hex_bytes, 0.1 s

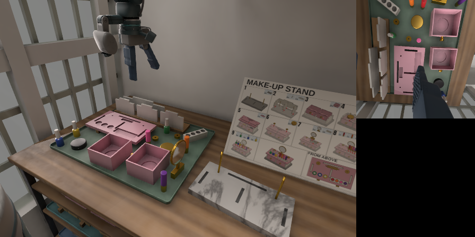R -141 208 654, 1 100 0, -64 0 -77, 90. Base. Camera 483, 2 49 87, 100 -4 0

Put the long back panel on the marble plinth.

7D67DF8137EF7F1749000800800800
